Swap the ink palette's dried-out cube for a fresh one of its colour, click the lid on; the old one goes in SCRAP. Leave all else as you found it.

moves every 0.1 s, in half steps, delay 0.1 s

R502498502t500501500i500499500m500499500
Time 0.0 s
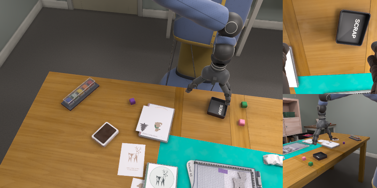C552 R575727428501600499595499469152t500408677i515590678m485590678e484612481

R490498502t500509500i500491500m500491500
R470498505500502502500t500512500i500488500m500488500e483492515
R438500511502504502500t500511499i500489499m500489499e470470537
R413498516500506500500t500508499i500490499m500490499e446474553
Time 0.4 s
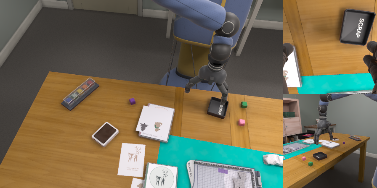C552 R570727429500600500595500468139t500418677i515580679m485580679e482612483

R395498519500508500500t500506500i500489500m500489500e425494556
R389500517500508500500t500506500i500488500m500488500e417508556
R389502517500506502500t500506500i500488500m500488500e421510556
R391500517500506502500t500507500i500488500m500488500e425512558
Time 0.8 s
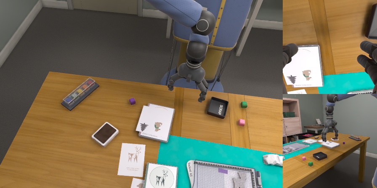C552 R548728432501600500593499463117t500427677i515566678m485566678e468608495

R391498517500508502500t500508500i500488500m500488500e427512562
R389498517500508502500t500508500i500488500m500488500e429514563
R389500519502508502500t500509500i500488500m500488500e433514563
R389500519502508502500t500509500i500488500m500488500e437516563
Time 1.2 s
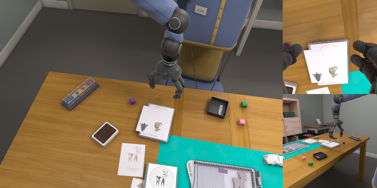C552 R521728437500600500591500458090t500438677i515550678m485550678e448611512

R389500517500508502500t500510500i500488500m500488500e441516563
R389498517500508502500t500510500i500495500m500495500e443518565
R389498517500506502500t500510500i500495500m500495500e447518565
R389500517500506502500t500512500e451520562
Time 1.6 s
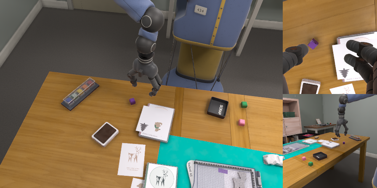C552 R497729440501600500588500453068t500450677i515540678m485540678e436615526

R391500517500508502500t500502500i500499500m500499500e455520560
R389500517500508502500t500505499i500494499m500494499e459522558
R389498519500508502500t500504500i500499500m500499500e463522558
R389498517500508502500t500505500e465522554
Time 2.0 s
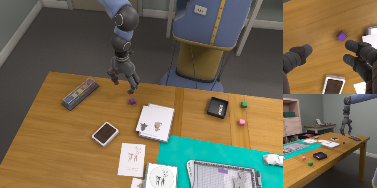C552 R476729443501600500586499449058t500456676i515537678m485537678e429618536

R389500517500508502500i500499500m500499500e468522550
R391498517500506502500t500502500i500501500m500501500e472520547
R393500517500506502500e476522541
R397502517500508504500e480522535
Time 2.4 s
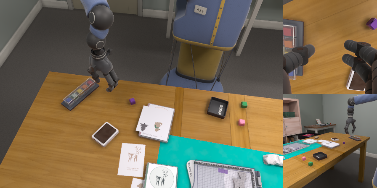C552 R452730447501600500583499445054t500460677i515537678m485537678e422622548

R401504515500508504500e481520531
R403506515500508502500e483520527
R418504512500506502500e487516521
R436504511500504502500
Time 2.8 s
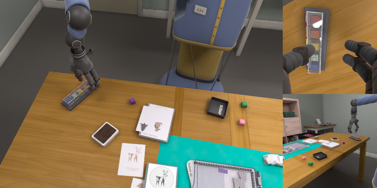C552 R430731450501600500580499440055t500460677i515537678m485537678e418626555

R464500506
hold
hold
R504496502500502502500
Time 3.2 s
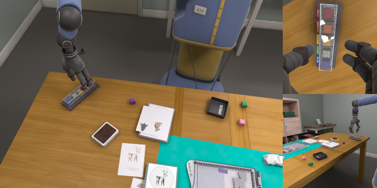C552 R423732451501600500579500439055t500460677i515537678m485537678e416628558

R502496502
R502500502
R500510502
R496524502
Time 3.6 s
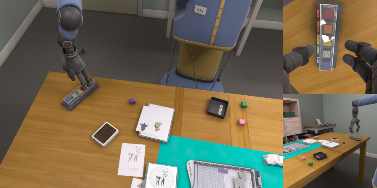C552 R423733451500600500579500438055t500460677i515537678m485537678e416628557

R492540504
R490550506e490526498
R494548504e492522496
R500538502
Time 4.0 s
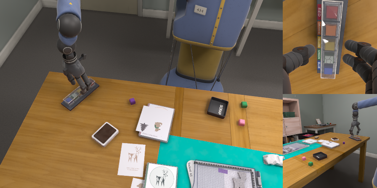C552 R421743452500600501579500438055t500460677i515537678m485537678e415632557

R504530502
R504524502
R502510500
hold
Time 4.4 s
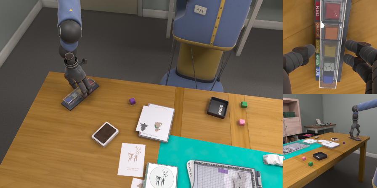C552 R421749452500600501579500438055t500460677i515537678m485537678e414635556

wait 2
R502498502
R504498502
R504496502
R504494502
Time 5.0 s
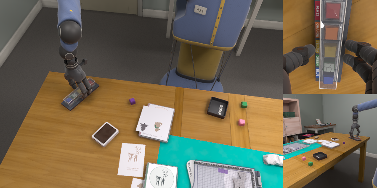C552 R421749452500600500579500438055t500460677i515537678m485537678e414635556

hold
hold
Rt500501500i500499500m500499500
Rt500505500i500495500m500495500
hold
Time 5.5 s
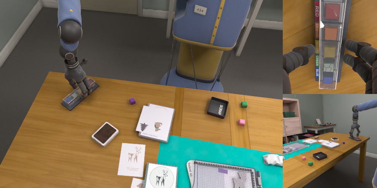C552 R421749452500600500579500438054t500461677i515537678m485537678e414635556

Rt500505500i500495500m500495500
Rt500505500i500495500m500495500
Rt500505500i500496500m500496500
Rt500505500i500496500m500496500
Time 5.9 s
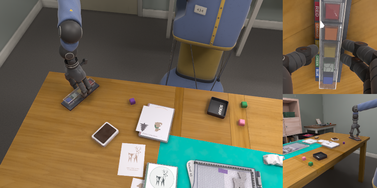C552 R421749452500600500579500438039t500468677i515530678m485530678e414635556

Rt500505500i500496500m500496500
Rt500501500i500501500m500501500
Rt500507498i500495499m500495499
Rt500514495i500490497m500490497
Rt500518494i500486496m500486496
hold
R502494502t500517494i500487496m500486496
R502492502
R502488502
R502486502
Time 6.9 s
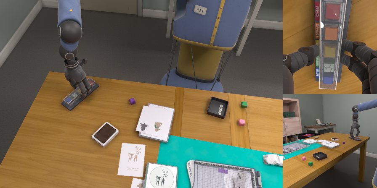C552 R421749452500600500579500438034t500471676i515528678m485528678e414635557

R504484502
R504488500
R502488500
R502488500
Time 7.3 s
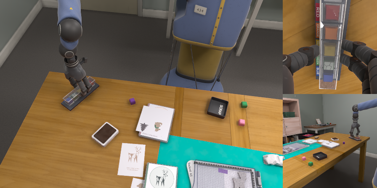C552 R421747452500600500579500438034t500471676i515528678m485528678e414634557

R502490502
hold
hold
R502496500
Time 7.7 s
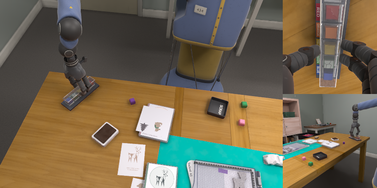C552 R421746452500600500579500438034t500471676i515528678m485528678e414634557

R502490500
R502474500
R504456500e506482502
R512442493e512474495
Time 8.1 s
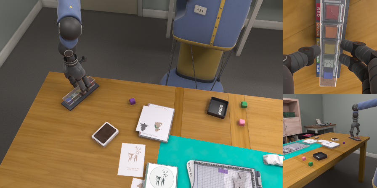C552 R421744452500600500579500438034t500471676i515528678m485528678e414633557

R529444481e517474479
R554462459e522478455
R571488445e525484435
R579504438e527492427
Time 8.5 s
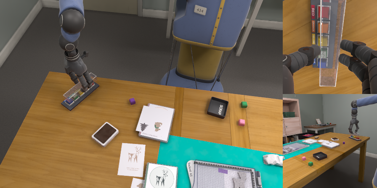C552 R429734446500600500579500439034t500471676i515528678m485528678e419626549

R570520447e521504435
R548546466e510520451
R527562483e498532468
R512558497e491534484
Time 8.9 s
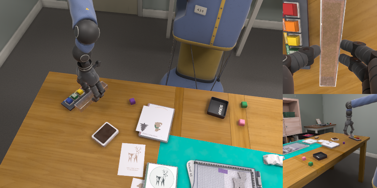C552 R441739436500600501579501438034t500471676i515528678m485528678e423627540

R504542502e492526494
R502526502
R502514502
hold
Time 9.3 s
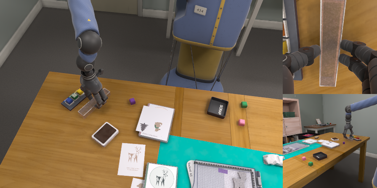C552 R442750436500600501579501438034t500471676i515528678m485528678e422631537

R502500502
hold
hold
Rt500510497i500492498m500492498
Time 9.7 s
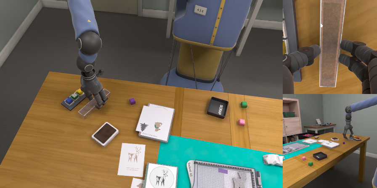C552 R442750436500600500579500438034t500471676i515528677m485528677e421632537

Rt500502500i500499500m500499500
Rt500499500i500501500m500501500
Rt500498500i500503500m500503500
Rt500497500i500504500m500504500
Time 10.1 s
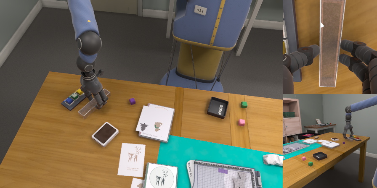C552 R442750436500600500579500438037t500469677i515529678m485529678e421632537

Rt500495500i500505500m500505500
hold
hold
R502490502
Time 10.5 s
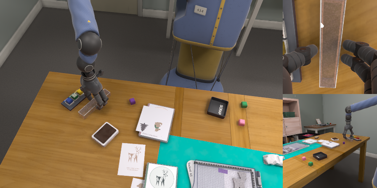C552 R442751436500600500579500438047t500464677i515534678m485534678e421632537

R502476500
R498454502i500501500
R488432507
R467430514m500501500e499476526
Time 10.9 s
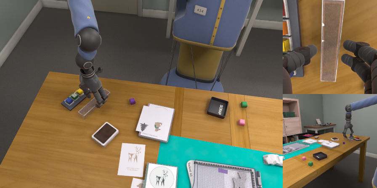C552 R441744436500600500579500438048t500464677i515535678m485534678e422630538

R437454523e492488532
R415482530e484504537
R407500532e482516535
R419506528e485516527
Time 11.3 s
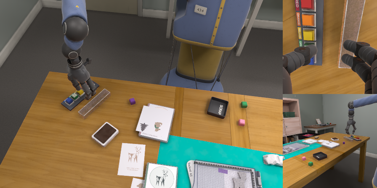C552 R424737442501600500579500439049t500464677i515535678m485535678e419628548

R443510521
R469510514
R488506507
hold
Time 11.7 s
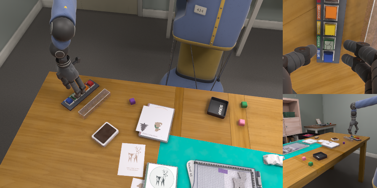C552 R416740444501600500579500438049t500464677i515535678m485535678e417630551

hold
hold
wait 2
R504494500
hold
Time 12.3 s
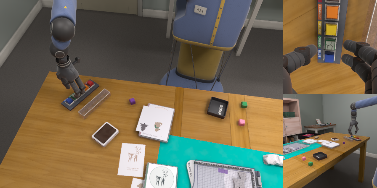C552 R416740445500600500579500438049t500464677i515535678m485535678e417630551

hold
hold
R502508502t500505500i500496500m500496500
R502520502
R500530502t500505500i500496500m500496500
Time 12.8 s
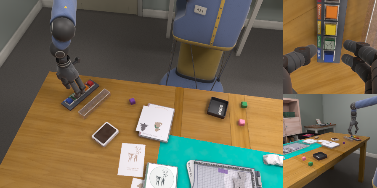C552 R416740444500600500579500438047t500465677i515534678m485535678e417630551

R502532500t500501500i500501500m500501500
R502530502t500504499i500497500m500497500
R502522502t500501500
R502512502t500504499i500498500m500498500e500504496
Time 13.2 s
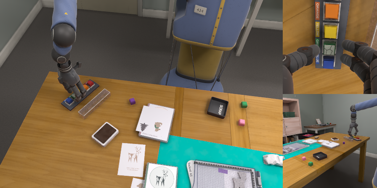C552 R416748444500600501579500438038t500470676i515531678m485531678e416635549

Rt500499501i500499501m500499501e500504496
hold
hold
Rt500504500i500496500m500496500
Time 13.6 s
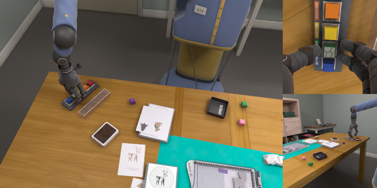C552 R416749445500600500579500438037t500470677i515529678m485529678e416634549

Rt500506500i500494500m500494500
Rt500506500i500494500m500494500
Rt500506500i500494500m500494500
Rt500506500i500494500m500494500
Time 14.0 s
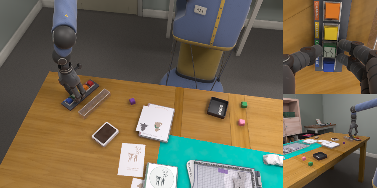C552 R416749444500600500579500438027t500475677i515524678m485524678e416634549

Rt500501500i500494500m500494500
Rt500502499i500499499m500498499
Rt500508497i500495498m500495498
Rt500514495i500492497m500492497
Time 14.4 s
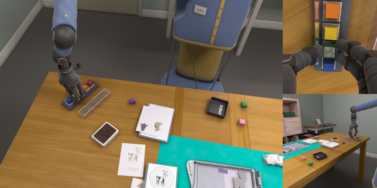C552 R416749444500600500579500438021t500477677i515520678m485521679e416634549

Rt500517494i500489496m500488496
R502494502t500516494
R502482500i500488496
R504466500
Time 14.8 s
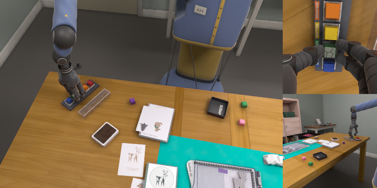C552 R415749445500600500579500438019t500479677i515520678m485521678e416634549

R512440499500498500500e508476504
R524424501500496500500e512466503
R560440497500490500500e514472495
R596472493500482500500e513482483
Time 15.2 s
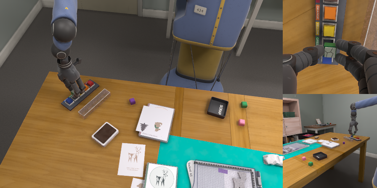C552 R418739444500600500580500440019t500479677i515520678m485521678e417629551

R614494493502478500500e515486473
R618498492502478500500e515488469
R618498492500478500500e516490467
R618498492500476498500e518490463
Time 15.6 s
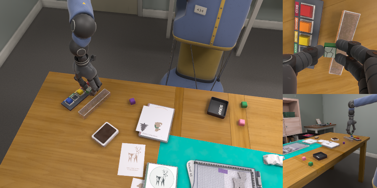C552 R439736443499600500587501451019t500479677i515520678m485521678e421625547

R616498494500476498500e520490461
R616498494500478498500e524488457
R618498492500478498500e526488453
R618496492500478498500e530488449
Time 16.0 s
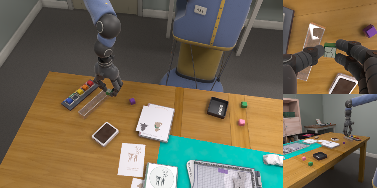C552 R463736441499600500594501467019t500479677i515520678m485521678e426621539

R618498492500478498500e533488446
R616498492500478498500e535490446
R616498494500478498500e537490444
R616498494500478498500e541490442
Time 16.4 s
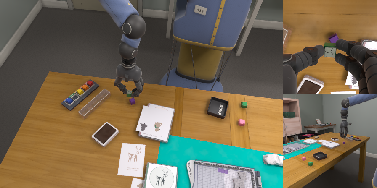C552 R491736439499600500599501484019t500479677i515520678m485521678e436616524

R616496492500478498500e545490440
R616496492500478498500e551492437
R616496492500478498500e553492439
R616498492500478498500e557492439
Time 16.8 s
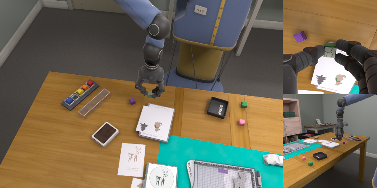C552 R515736437499600500600501500019t500479677i515520678m485521678e448613511

R616498492500478498500e561492439
R616498492500478498500e563494439
R616498494500476498500e567496439
R616498494500478500500e571496441
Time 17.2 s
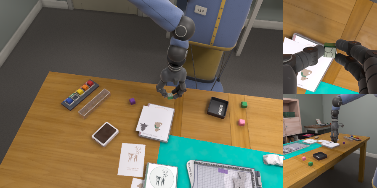C552 R536736436499600500599500515019t500479677i515520678m485521678e459611501

R616498492500478500500e575498442
R618498492500478498500e577500444
R616498492500478498500e578498448
R614500493500478498500e582500452
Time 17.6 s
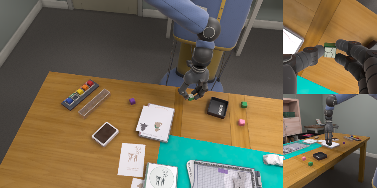C552 R560736434499600500595501531019t500479677i515520678m485521678e476609488

R612506495500478498500e582506452
R604514493500480498500e578512454
R578522496498486500500e558518461
R550528498498490500500e537522470
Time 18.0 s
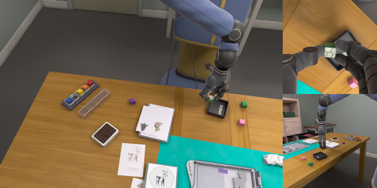C552 R583737432500600501589500545019t500479677i515520678m485521678e494609478

R522518501e511516485
hold
hold
hold
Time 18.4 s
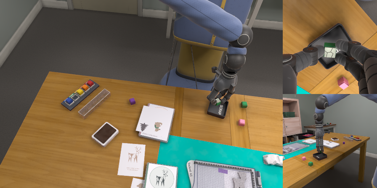C552 R590742432499600500587500549019t500479677i515520678m485521678e500611474

R506512498
R510524496
R512534493
R510534496
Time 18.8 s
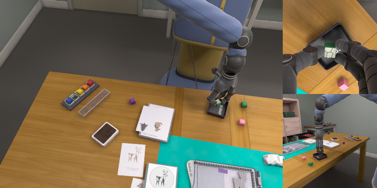C552 R591744432500600500587500549019t500479677i515520678m485521678e501613473

R506530498
R504522500
R502512502
R502504502
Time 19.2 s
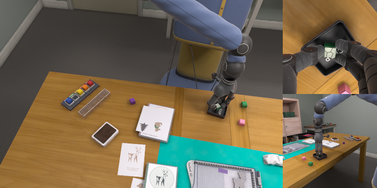C552 R592751431500600500587500549019t500479677i515520678m485521678e502618470

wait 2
Rt500508497i500494498m500494498
Rt500501500i500499500m500499500
Rt500498500i500501500m500501500
Rt500497500i500503500m500503500
Rt500497500i500504500m500504500
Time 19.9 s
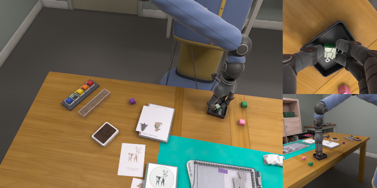C552 R592751431500600500587500549021t500478677i515521678m485521679e502618470

Rt500497500i500504500m500504500
Rm500502500
hold
R502488502e500492504
